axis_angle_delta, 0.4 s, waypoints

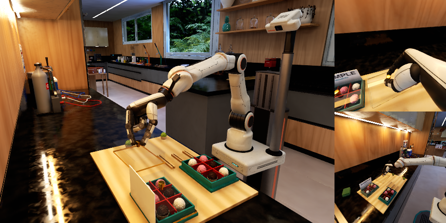R 784 227 125, 32 46 -83, 86 -50 6, 3, tips 22 48 176, 23 81 178, 9 63 89, -14 60 80, -31 59 72. Camera 1005 894 425, -43 -86 -27, -89 45 0

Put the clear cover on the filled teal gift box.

position: -8.0 5.3 1.9; rotation: 0.25 0.86 0.44 1.5; gripper: 0.0; thumb: 0.1 1.5 -0.5; index: 0.2 -1.7 -0.6; middle: 0.0 0.1 -0.1; ring: 0.0 0.1 0.0; little: 0.1 0.0 0.1
